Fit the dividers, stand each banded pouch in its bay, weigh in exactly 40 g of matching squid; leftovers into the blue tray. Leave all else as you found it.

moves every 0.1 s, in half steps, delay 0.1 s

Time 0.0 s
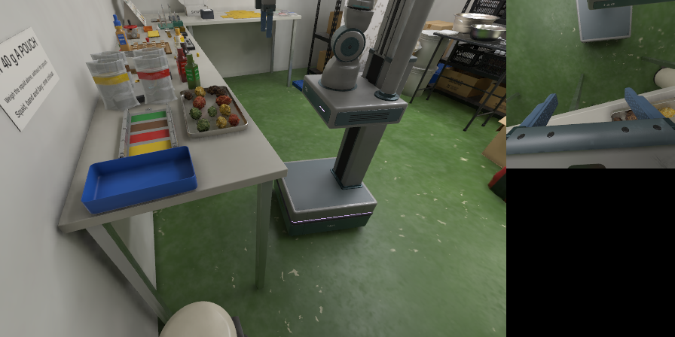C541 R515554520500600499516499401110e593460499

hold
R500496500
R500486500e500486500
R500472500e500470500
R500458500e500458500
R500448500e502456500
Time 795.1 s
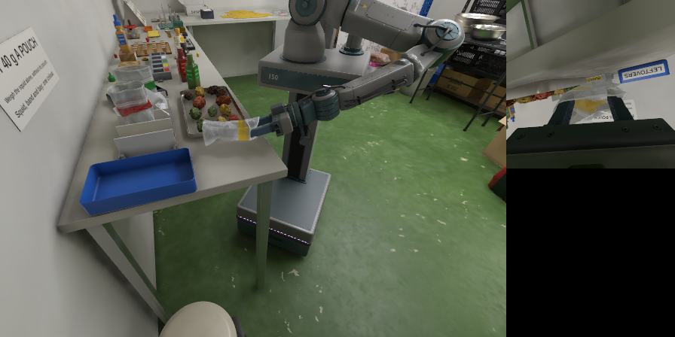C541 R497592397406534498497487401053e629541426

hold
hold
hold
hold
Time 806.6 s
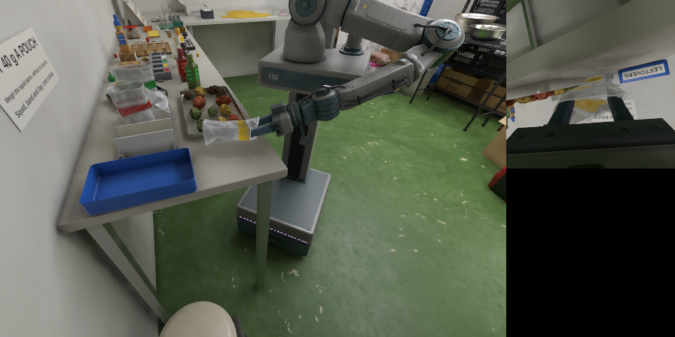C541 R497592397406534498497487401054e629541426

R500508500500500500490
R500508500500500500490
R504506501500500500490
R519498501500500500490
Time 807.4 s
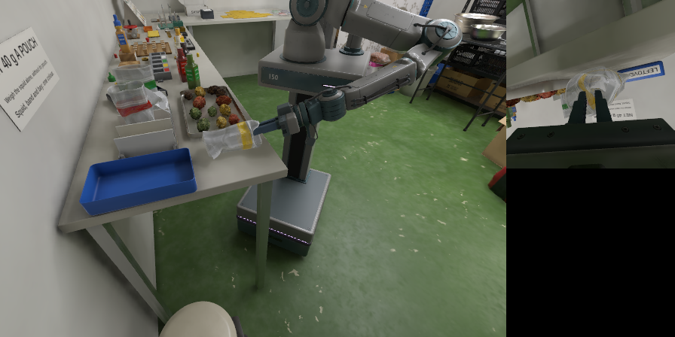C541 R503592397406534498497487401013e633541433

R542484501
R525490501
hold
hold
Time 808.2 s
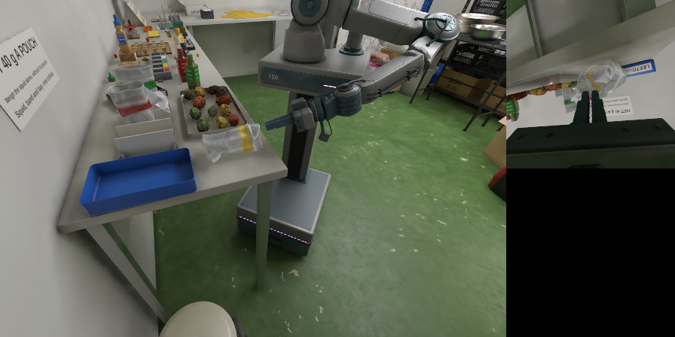C541 R511588397406534498497487401004e636539443

R506480483501500485500
R513460464500500470500
R516444451499500461500
R514442452499500461500
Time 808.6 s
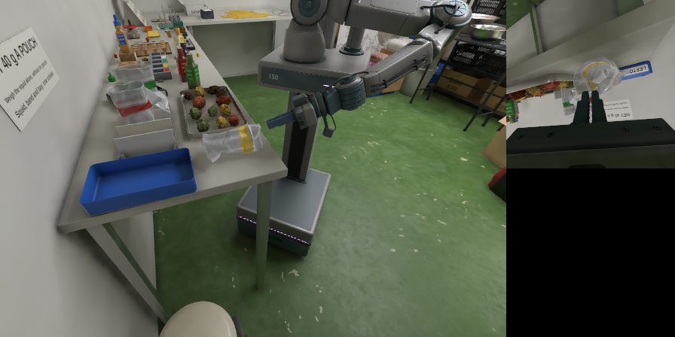C541 R513585394410543498496487401004e636526436

R510440457500500460500
R499440463502500460500
R482440474500502460500
R469442484499504461500
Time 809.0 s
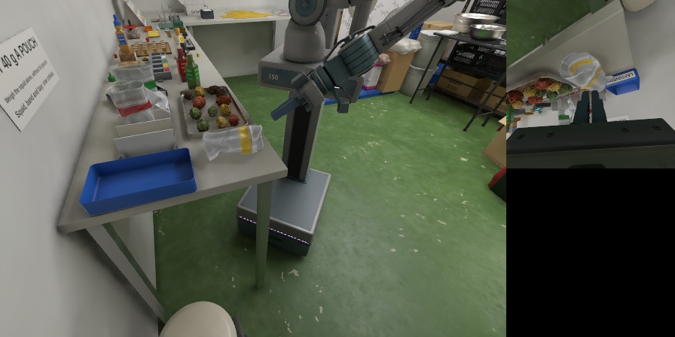C541 R515573385425566499493490401004e623488423

R460444494499506461500
R454446498499506461500
R446448508497510461500
R436452517496516464500
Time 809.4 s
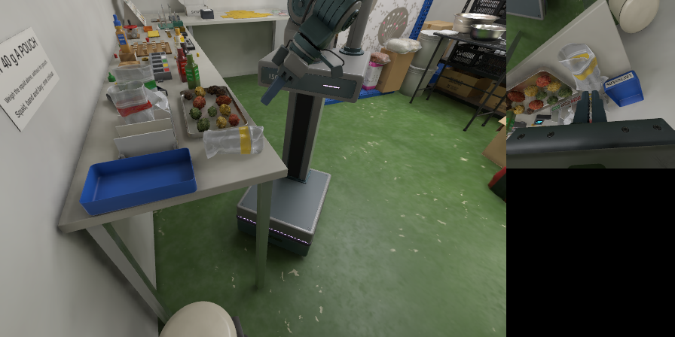C541 R508562383446584501487492401004e598458419

R426460526495522468500
R419468534494526470500
R413470540493528472500
R410470541493528472500
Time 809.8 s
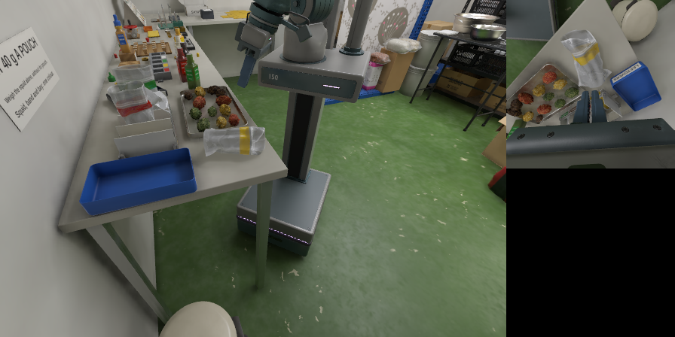C541 R494554388468595503471494404004e572444419

R413470540493528472500e398488492
R413472540493528472500e402498487
R412476542493528474500e404508482
R409482545494530476500
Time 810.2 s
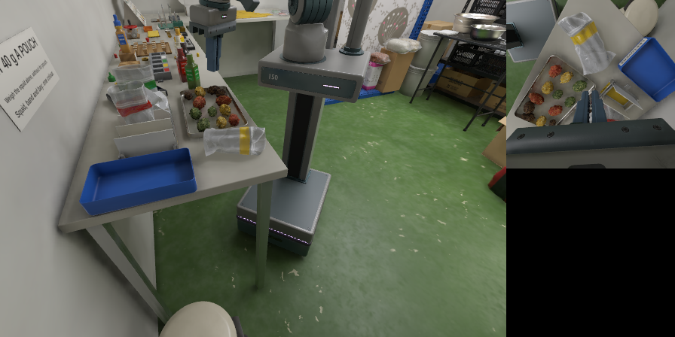C541 R476548396489599503452497412004e551440418

R403490549497532486500
R398496552498534495500
R397500554500536500500
R396502556500536500500
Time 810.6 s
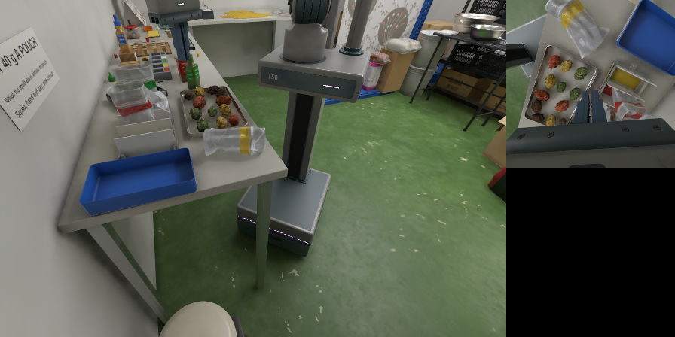C541 R456545406500600500433500425004e533444413

R394504555500536500500
R394506555499536502500e414546485
R397506554499536502500e414550490
R401504553501534503500
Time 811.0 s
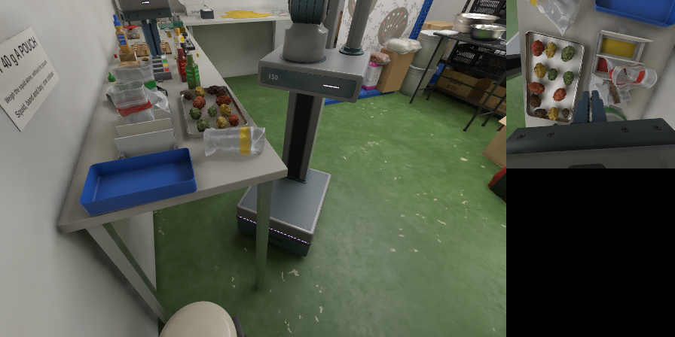C541 R435546417500600500417500445004e515453410

R412504547500530500500
R431504536500524500500
R461502520
hold
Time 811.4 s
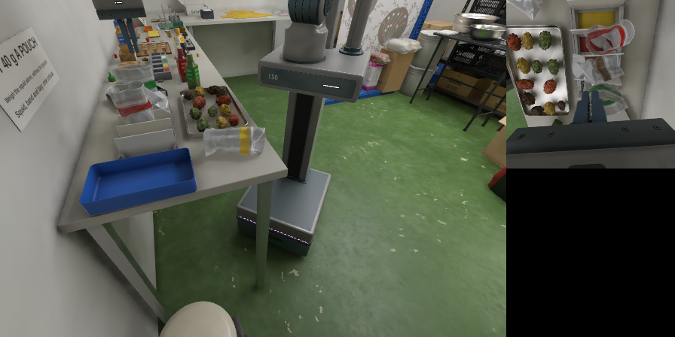C541 R417547426501600500407501464004e499462411

hold
hold
R501510496504486501534
R502522494508470501500
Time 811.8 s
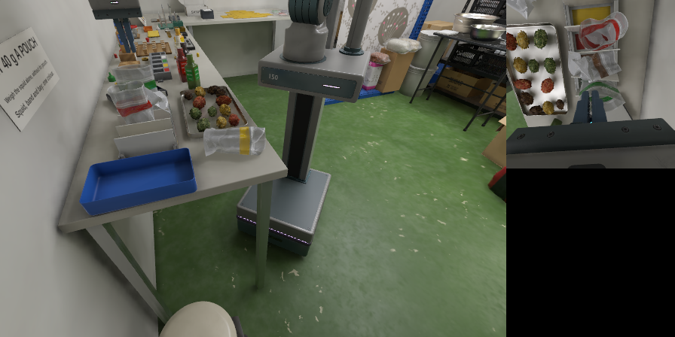C541 R415547427500600500406500465004e498462411

R505530491511462500500
R505530493511460500500
R505528493510460502500
R503526497510462502500
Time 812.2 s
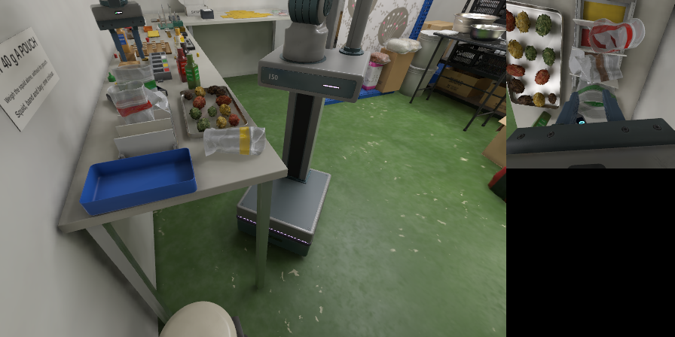C541 R416552426499600506417503444038e498464410

R502528494510462502500e506512485
R502530494509464499500
R502534494506470500500
R500540500506478500500
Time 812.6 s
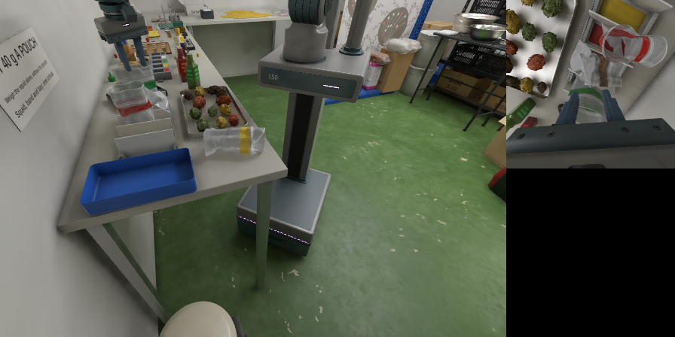C541 R417558424496599513435507424038e499466407

R499546504
R498550506
R497550508
R497550509
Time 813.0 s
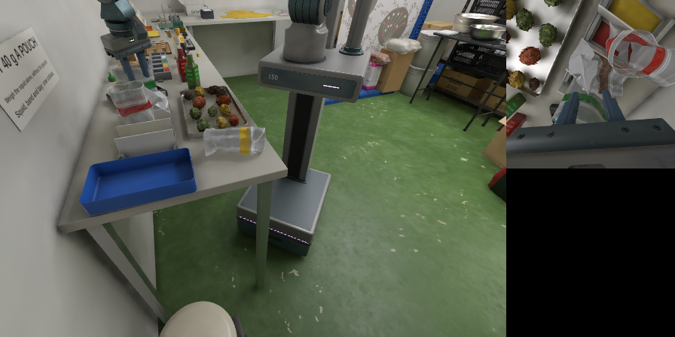C541 R416565425495599515443509419038e497469406

R497550508
R497546508
R500528504
R501510503
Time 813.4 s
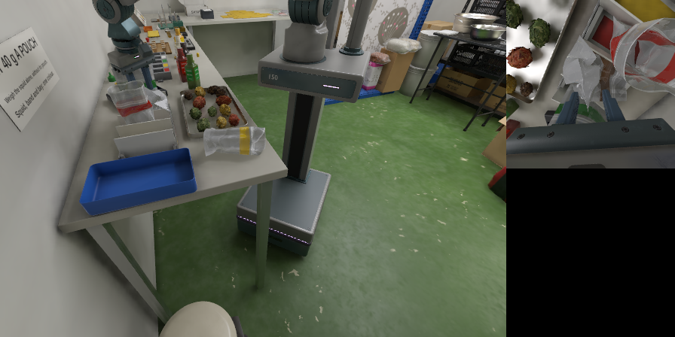C541 R416577426495599515442509419038e493474405

R501500498
hold
hold
R500500500500500500497
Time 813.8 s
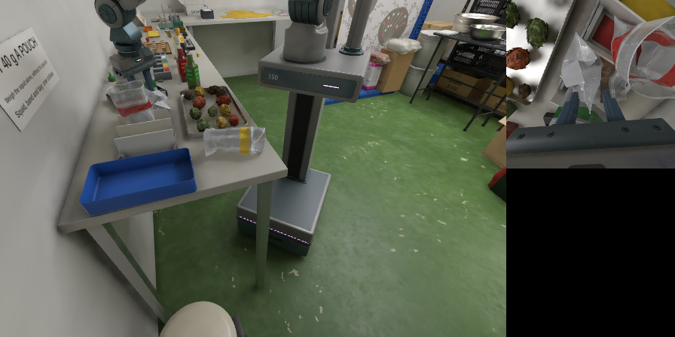C541 R416578427495599515442509419038e493475405

R500500500500500500496
hold
R500500500500500500497
hold
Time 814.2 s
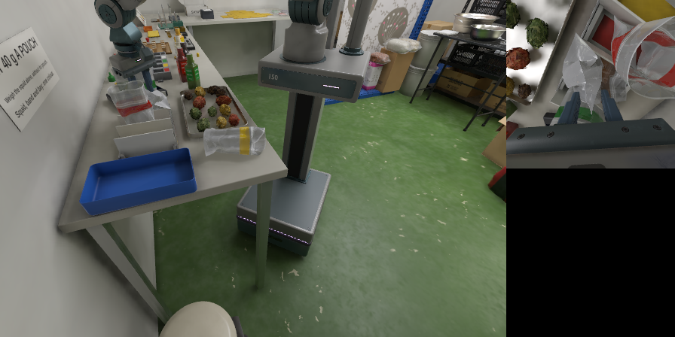C541 R416578427495599515442509419034e493475405

R500500500500500500497
hold
R500500500499500502497
hold
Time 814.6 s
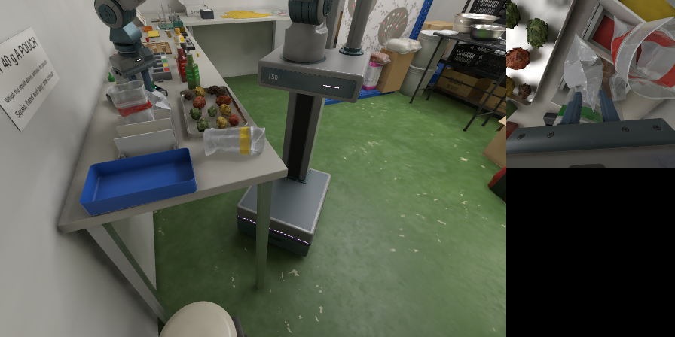C541 R416578426495599515442510419028e493475405

R500500500498500499497
R499500502
R499500502500500500497
hold
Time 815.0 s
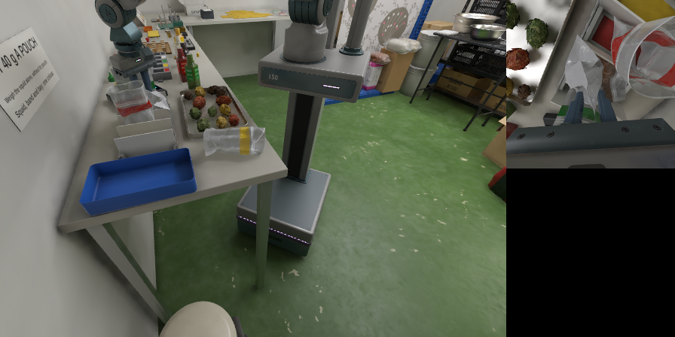C541 R416578427495599514442509419023e493474406

R500500500
hold
hold
hold
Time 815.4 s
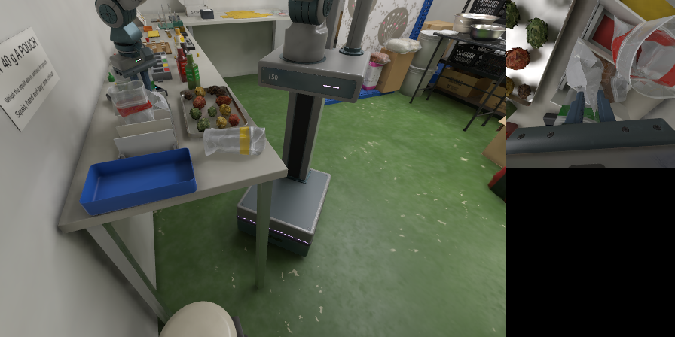C541 R416578427494599515442509419020e493474405

hold
hold
hold
hold
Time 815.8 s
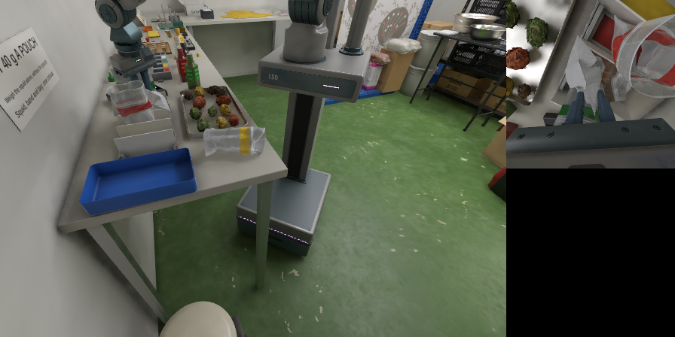C541 R416578427494599515442509419020e493474405

hold
hold
hold
R504494500
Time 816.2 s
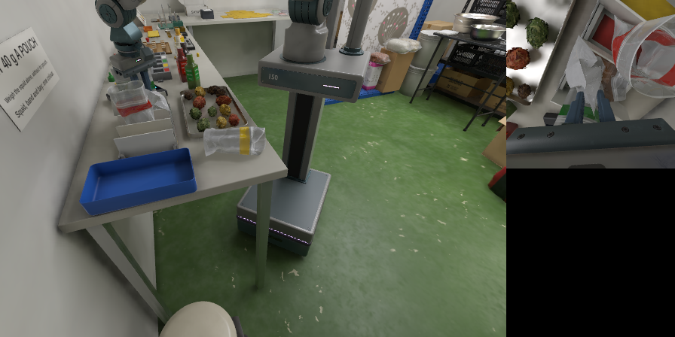C541 R416578427494599515442509419020e493474405

R508488501500498500497
R511482500500498500496
R512482502500500500509
R512482502e515490495
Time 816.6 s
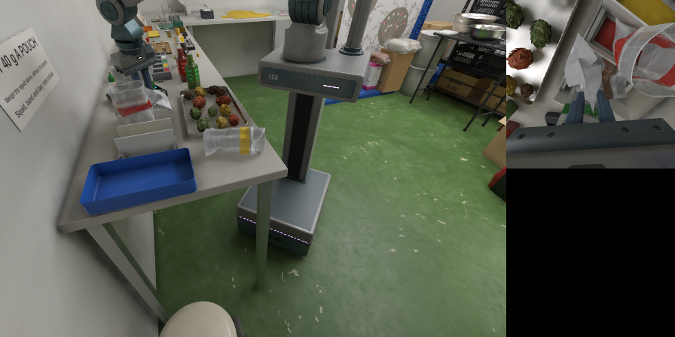C541 R417576427494599515443509418020e494472406

R510486502
R506492500500500500497
R502496501500500500496
hold
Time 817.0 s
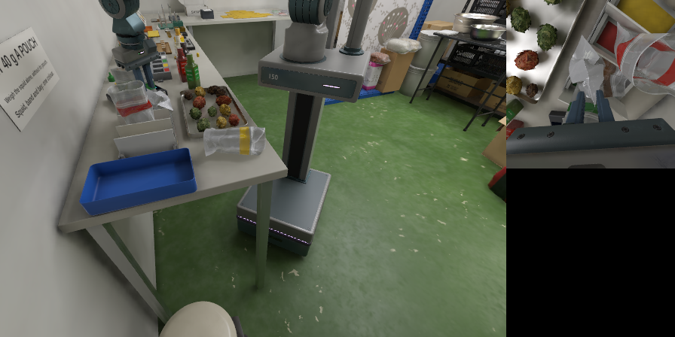C541 R419573427494599515443509419016e497470405

R499500502500500500497
hold
R501500503500500500497
hold
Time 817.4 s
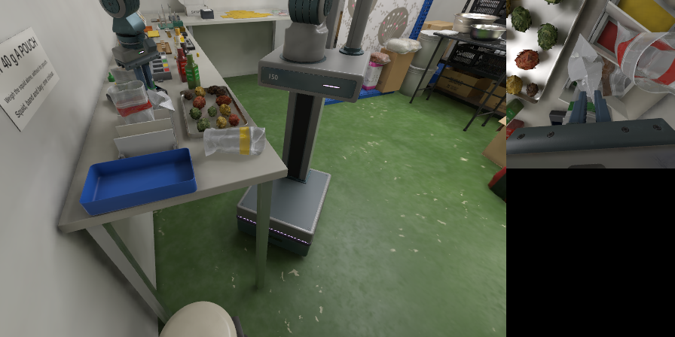C541 R419573427494599515443509419012e497470405

R500500500500500500497
hold
R500500500
hold
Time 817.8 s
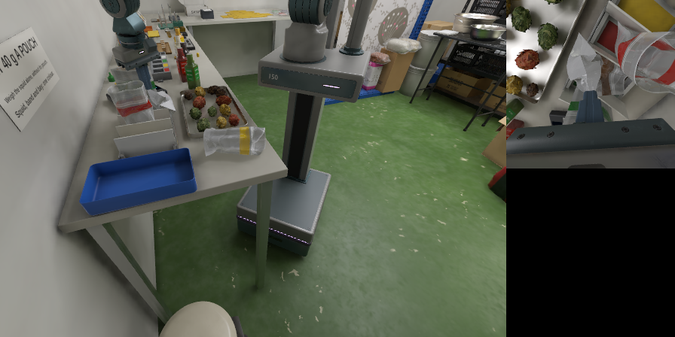C541 R419573427494599515443509419000e497470405

hold
hold
hold
hold
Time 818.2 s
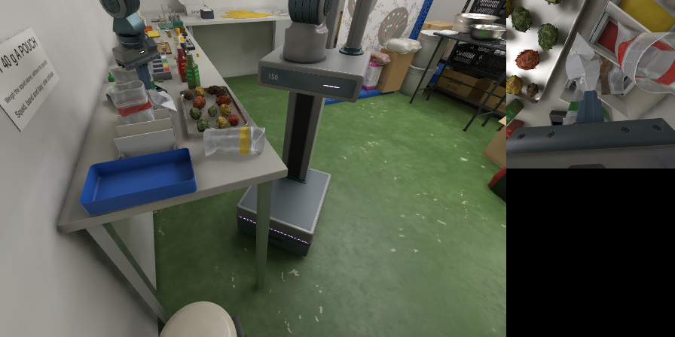C541 R419573427494599515443509419000e497470405

hold
hold
hold
hold
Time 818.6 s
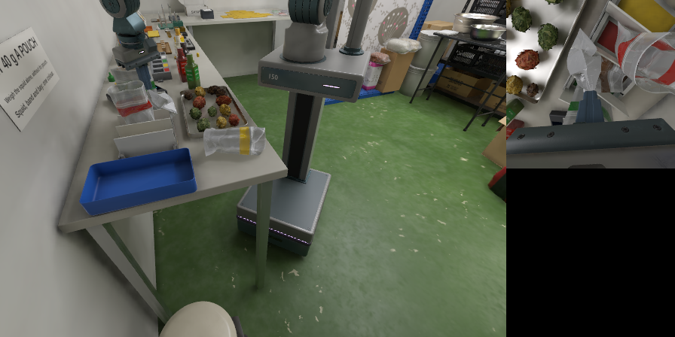C541 R419573427494599515443509419000e497470405

hold
hold
R496484499501486496517
R491468497500470494500
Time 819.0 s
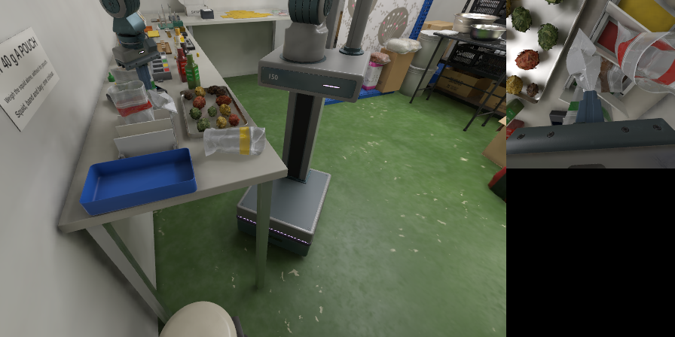C541 R419573427494599515443509419000e497470405

R487460495499462491500
R488460493499462491500
R488462493501462492500
R486464493501462492500
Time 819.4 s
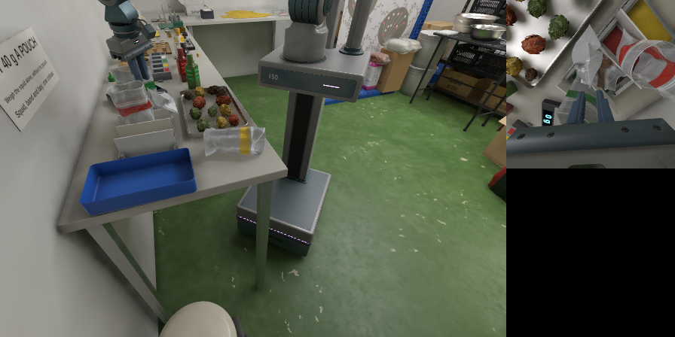C541 R417566426496599513464511408017e496466409

R479468494502462490500
R465474491502464490500
R444484490501466492500
R424494487499466491500
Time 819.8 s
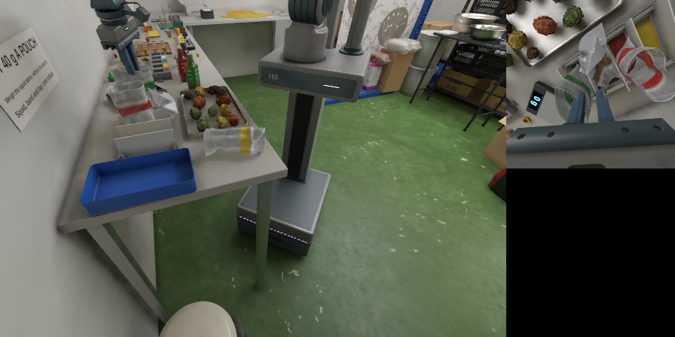C541 R413560425499599514490514401017e493465413

R412502489499466491500
R412508489501468492500
R429522491500474494500
R447536493499480497500
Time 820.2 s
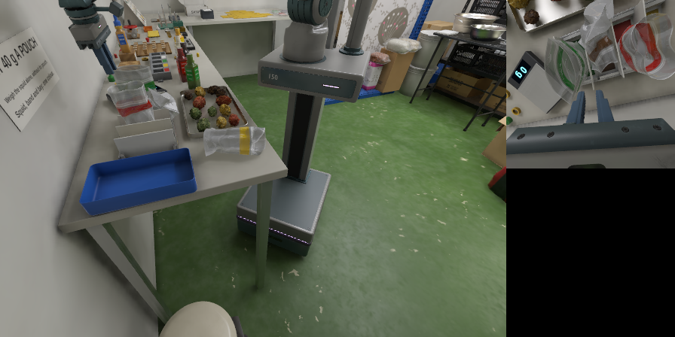C541 R396559422502599514515514402017e479476418

R470550500
R488558504500496500500
R496562505e489534494
R498564506e490534492
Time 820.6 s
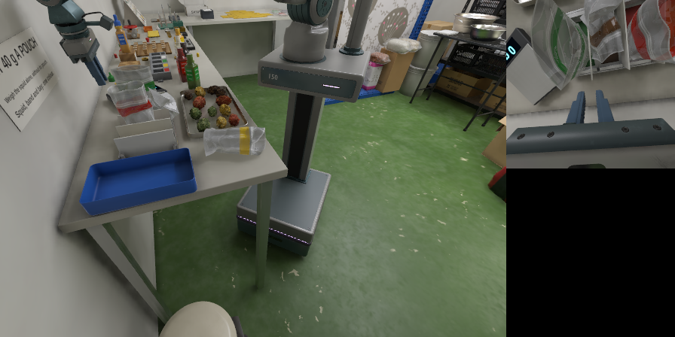C541 R389569422503599514524513404017e471486421

R498562506e491532495
R500558506e492528497
R506544507
R515528506
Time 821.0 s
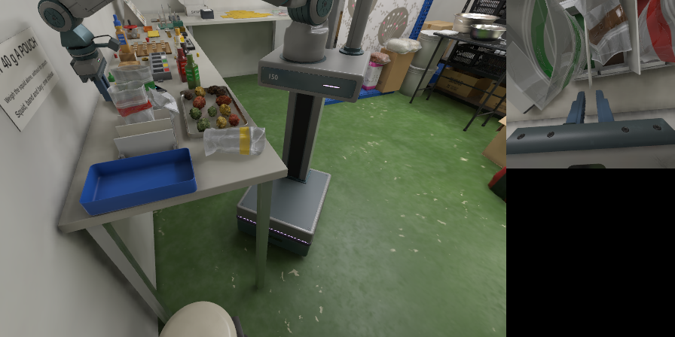C541 R388581423503599514524513404017e469493420

R523514506
R524506505
R516502504
hold
